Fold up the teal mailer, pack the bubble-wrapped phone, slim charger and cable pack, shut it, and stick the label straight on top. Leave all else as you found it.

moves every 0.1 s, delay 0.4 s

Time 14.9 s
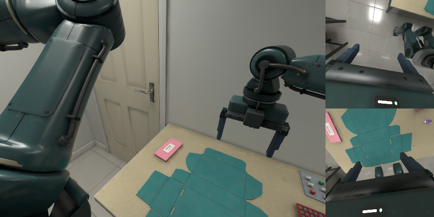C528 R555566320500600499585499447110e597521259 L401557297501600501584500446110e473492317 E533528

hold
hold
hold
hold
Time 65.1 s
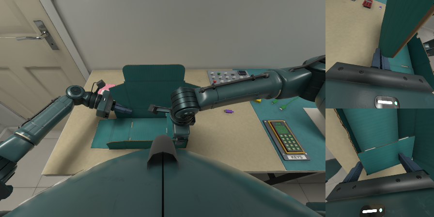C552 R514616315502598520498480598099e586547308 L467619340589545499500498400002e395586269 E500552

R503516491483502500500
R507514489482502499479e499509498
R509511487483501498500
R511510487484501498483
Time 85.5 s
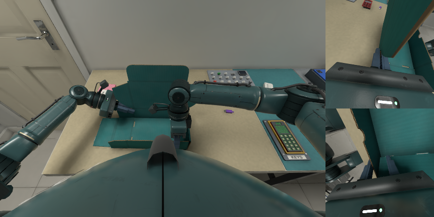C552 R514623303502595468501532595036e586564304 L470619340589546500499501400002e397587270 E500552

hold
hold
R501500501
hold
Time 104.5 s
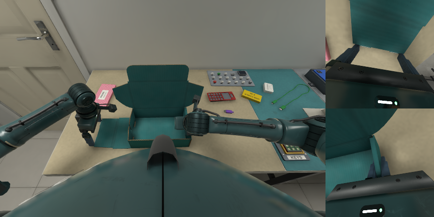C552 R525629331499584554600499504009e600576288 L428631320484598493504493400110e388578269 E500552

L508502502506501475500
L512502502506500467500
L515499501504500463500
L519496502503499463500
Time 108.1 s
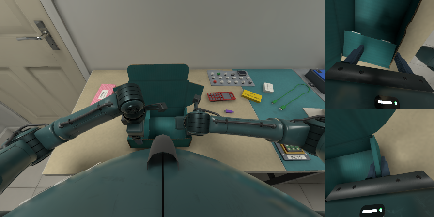C552 R525629331499584554600499504009e600576289 L480617314498599511500511401084e413586287 E500552

L492510486482499502500e495488507
L489508487484499503485e496490506
L488505488485499502500e495490505
L487502491486499502500e494490504
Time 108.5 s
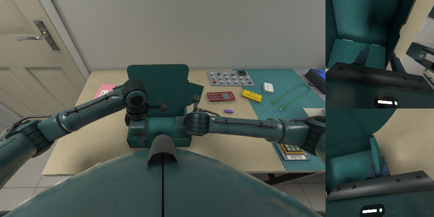C552 R525629331499584554600499504009e599576288 L480622309498599486500486401057e413582290 E500552

L487500496491499502500e494490504
L487500499497499503500e493491502
L489501500e494494500
hold
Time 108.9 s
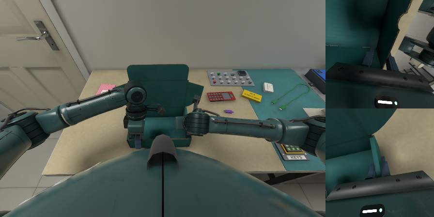C552 R525629331499584554600499504009e599576288 L477625303495592462502462408033e411577293 E500552

L492501500499500503500
hold
hold
L489501501
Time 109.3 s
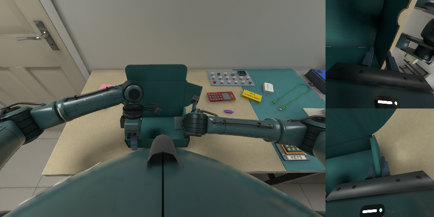C552 R523629330498585553600500503009e598576289 L474625302495589455503455411033e409573294 E500552

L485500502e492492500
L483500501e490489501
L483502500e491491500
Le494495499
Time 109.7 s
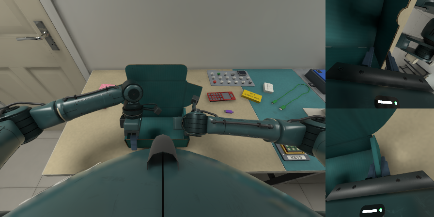C552 R523629330498585553600500503009e598576289 L474624302496589455502455411033e409573294 E500552

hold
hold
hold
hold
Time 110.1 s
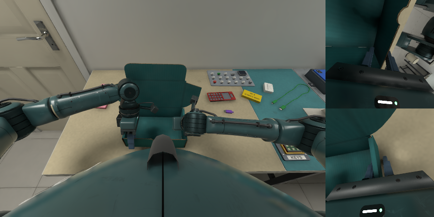C552 R523630330498585552600500503022e598577289 L471624303496589455502455411033e406570295 E500552

L496506498503499505500
L501508498507500505500
L504511499510500504500
L504513500512500503500
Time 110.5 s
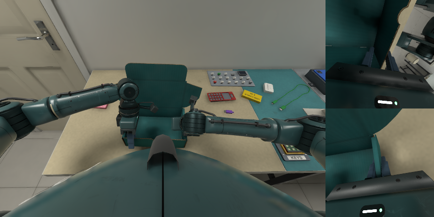C552 R522630330498586552600500504010e597577289 L471624303497590456502456410033e406569295 E500552

L502513501510500502500
L500509502507500502500
L495505502504500502500
L491502502
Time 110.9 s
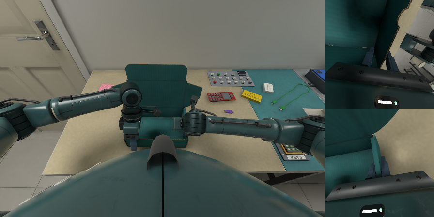C552 R523630330499585552600499503010e598577289 L473627303494594467502467406033e407570295 E500552

L488500502
L486499502
L486499502
L488500502
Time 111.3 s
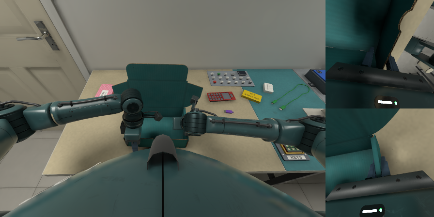C552 R523630330499585552600500503010e598577289 L474629303493597476502476403033e406571294 E500552

L492500501
hold
hold
hold
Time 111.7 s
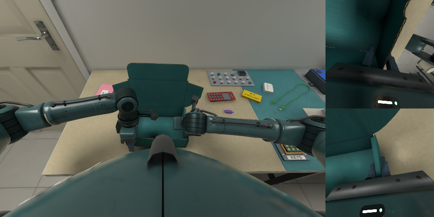C552 R523630330498585552600500503010e598577289 L470628303494597476501476403033e403570293 E500552

L497499499494499501500
L497498497487498501500
L497499498484498501500
L496500499486498501500
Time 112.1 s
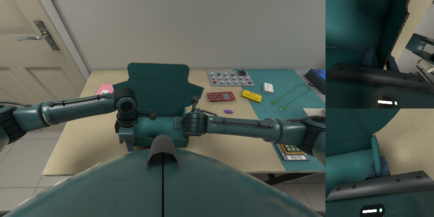C552 R523630330498585552600501503010e598577289 L469628303493597476502476403033e403570292 E500552

L497505500492498501500
L497510501
R507508502 L498511501
L499513500
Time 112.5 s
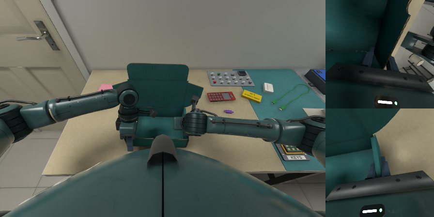C552 R523630330499585552600500503010e598577289 L469627302494591459503459409033e405570294 E500552

L500513500
L502513499495500501500
L503513499
L505511498
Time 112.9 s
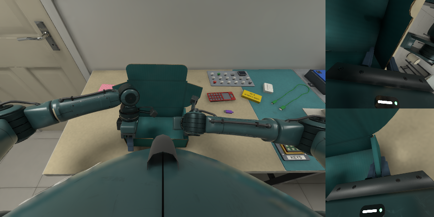C552 R523630331500585552600499502010e598577290 L470629303494590458504458409033e406571294 E500552

L505504497
L506496497
L507490498
L506487499
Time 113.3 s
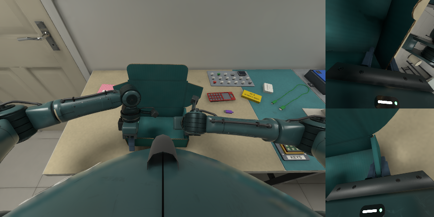C552 R524630331500585552600499502010e598577290 L471630304493592460505461408034e407571295 E500552

L503490500
L501496500
hold
hold
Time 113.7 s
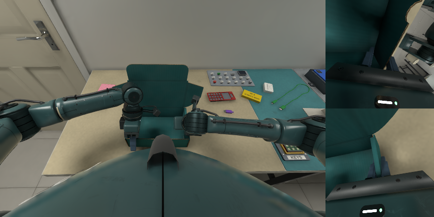C552 R524630330499585553600500503009e599576289 L472626303493590456505457410033e408571295 E500552

R503508501501499499509 L501493508505502498509
R503508501501499499523 L503484516510504496521
R503506501 L503476519514504496500
R503501501 L503472517517502497519
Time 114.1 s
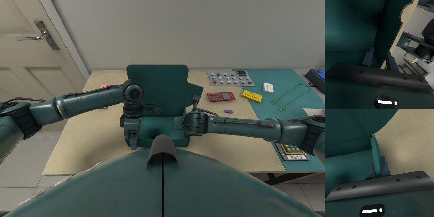C552 R524630331499585553600500503009e599576289 L473625302493589455505455411033e409571296 E500552

R502490501 L501469514518500497500e489480503
R501476501501499500500e504489506 L496469510517499497506
R500459501e504482510 L480472509511494499500
R501449499500498500503e506478510 L463477511505487499507
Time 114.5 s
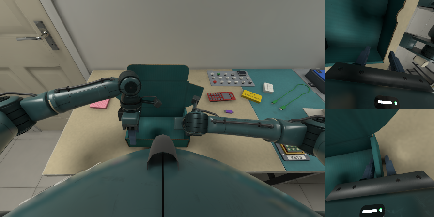C552 R524630330499585552600499503032e599576288 L474617308496595471498471404058e407567297 E500552

R511457495499489499500 L451487515503480499500
R523470490499478498506 L446496518504474498506
R532481485498469498500 L446500520505471498500
R537488481497464498505 L447501522505471499507
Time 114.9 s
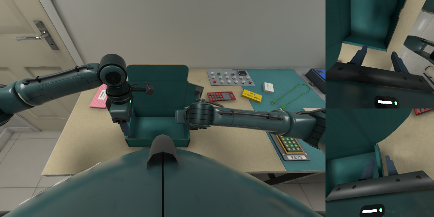C552 R525617330498585553600499505033e600572291 L468603313500600491504491400073e400559295 E500552

R538491480497463498500 L453502526505472499500
R538491481497464498506e535463446 L460503531505474498506
R537492481497465497500e525467452 L470503537504475498500
R536492482497466498505 L478505541504475499506
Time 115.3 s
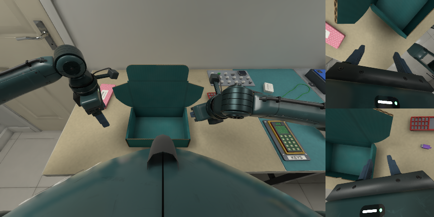C552 R536604325482587547592497540046e615559283 L445601321505600499542497409086e383553281 E500552

R536492481497467498500 L485505546504476499500
R537492480497466497500 L491506551504476499500
R534492481497468498500 L493507555504475499506e522504528
R528494485497474499500 L494508558505474498500
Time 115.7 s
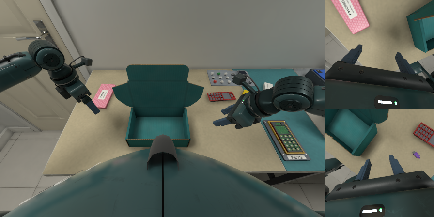C552 R552600317464589528558498581057e632543260 L429602336506600507575500433099e378551273 E500552

R518496490498482499500 L494513553505476499503
R508499495500491499503 L496523542504481499500
R502500499 L498530528502488499500
L500532513501495500500
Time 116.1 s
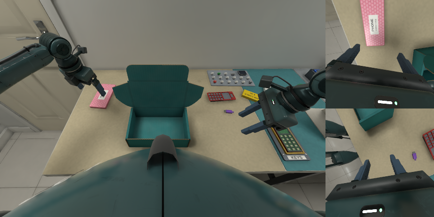C552 R568597309458591505515501599057e635537247 L424605359504599515594501466107e385554283 E500552

L501525503
L501513499
hold
hold
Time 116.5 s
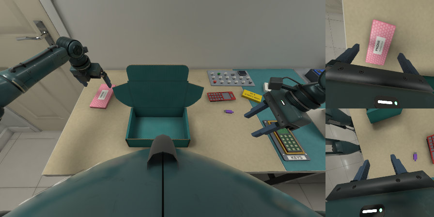C552 R571596307458591500503501600060e635537245 L422615375501598520600500491110e396558292 E500552

hold
hold
hold
R500500499
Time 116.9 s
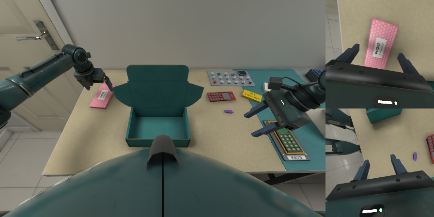C552 R571596307459591500503501600060e635537245 L422620375501598521600501490110e397560293 E500552

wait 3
L500510500
L499520501500501500492
L500523500500502500500
L500519500500501500492
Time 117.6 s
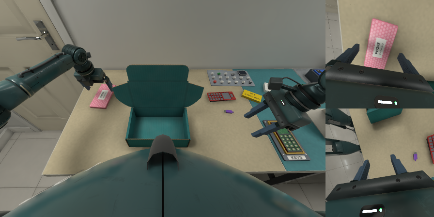C552 R571596307459591500503501600060e635537245 L422620375501598521600501490110e397560293 E500552

L500515500
L500511500500500500482
hold
hold
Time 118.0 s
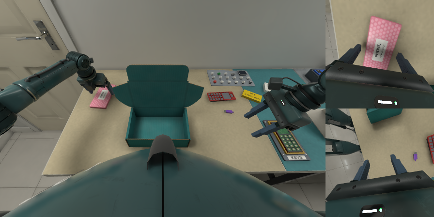C552 R571596307459591500503501600060e635537245 L422627375501598521599501488099e399563293 E500552

hold
L500489500
L500477500
L500464501e491483501
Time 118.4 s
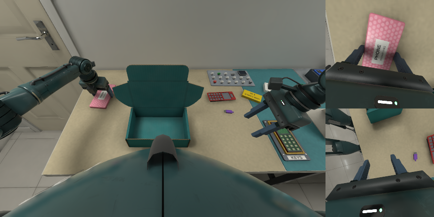C552 R571596307459591500503501600060e635537245 L422631375501598520599501488084e400565293 E500552

L500457500
L500455497501501500500
L500459491500502500500
L499468477500505500500
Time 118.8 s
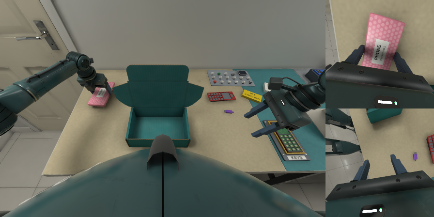C552 R571596307459591500503501600060e635537245 L422625375501598520599501488084e399563292 E500552

L499478464500508500500
L499487452500510500500
L499492445500512500500e468491462
L500494443500513500500e469488458
